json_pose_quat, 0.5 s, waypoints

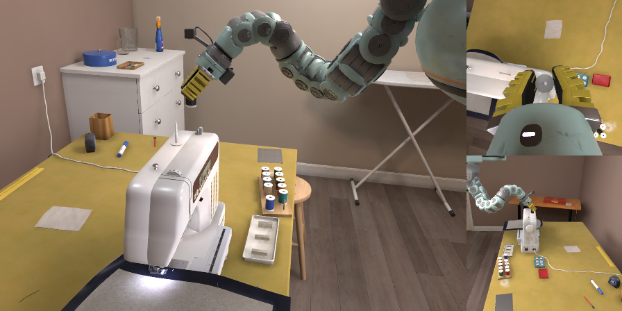R 575 300 397, 31 58 -75, 89 -46 1, 25. Camera -242 750 639, 74 -54 -41, -57 -82 3
{"arm": {"position": [0.575, 0.300, 0.397], "rotation": [0.178, -0.800, -0.486, -0.303], "gripper": 0.025}}

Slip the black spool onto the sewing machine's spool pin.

{"arm": {"position": [0.505, 0.380, 0.411], "rotation": [0.224, -0.718, -0.601, -0.272], "gripper": 0.019}}
